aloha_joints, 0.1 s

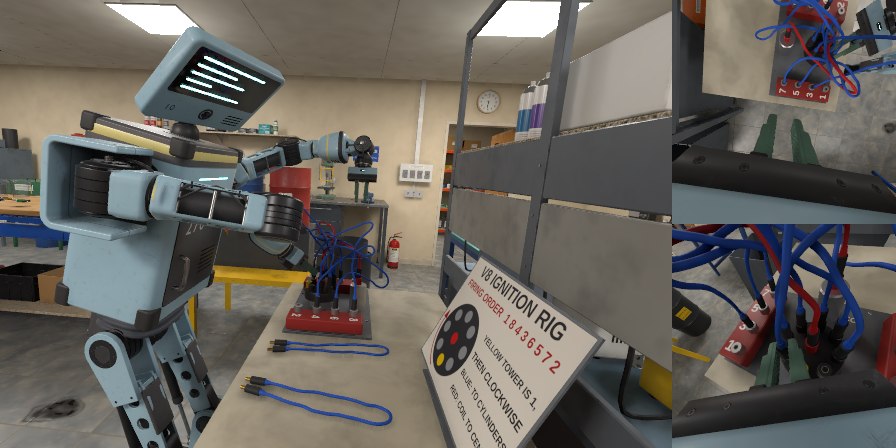R joints 96 -11 -110 103 25 -73 98, 370 203 118, 64 44 -63, 57 -82 0, 13. L joints 140 52 -123 71 -54 91 100, 516 401 351, -1 -26 -96, -100 7 -1, 21. Torso joints 494. Base. Camera 512 -855 455, -7 98 -16, 100 8 5
[2.444, 0.907, -2.151, 1.237, -0.936, 1.593, 1.748, 0.19, 1.675, -0.185, -1.927, 1.796, 0.441, -1.282, 1.710, 0.12, 0.494, 0.000, 0.000, 0.000]

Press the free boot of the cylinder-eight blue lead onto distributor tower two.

[2.446, 0.907, -2.150, 1.233, -0.936, 1.596, 1.745, 0.19, 1.669, -0.195, -1.953, 1.777, 0.431, -1.266, 1.726, 0.00, 0.493, 0.000, 0.000, 0.000]
